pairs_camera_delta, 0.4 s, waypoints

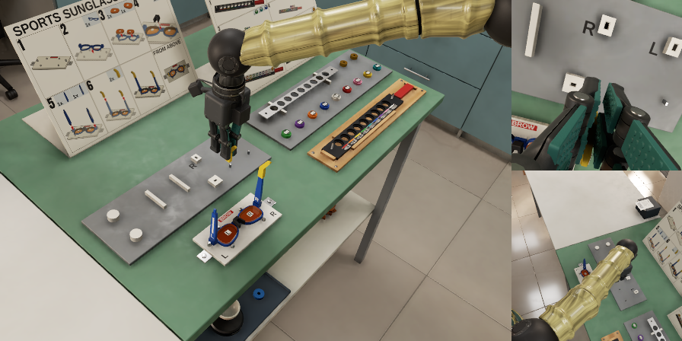R -69 -52 1073, -11 71 70, 65 -49 59, 7. Camera 802, 10 -71 -70

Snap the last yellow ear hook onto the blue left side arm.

position x=-15 y=+46 z=-125 rotation rx=+0.1 ry=-0.3 rz=-0.3 grip=-7
